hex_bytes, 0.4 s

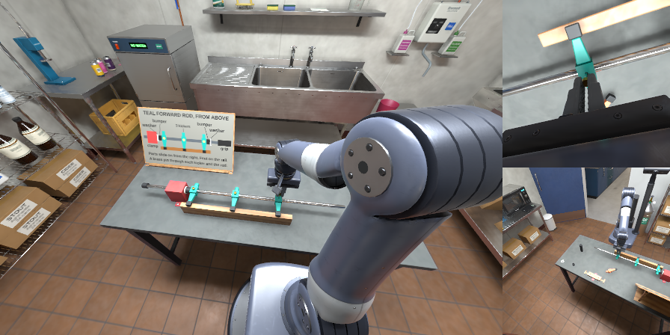R 114 560 367, 1 100 1, -99 1 12, 8. Base. Head 8 48. Camera 1525, 0 74 67, 100 0 0

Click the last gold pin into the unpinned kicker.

80E803894800800800FFF800800800800800
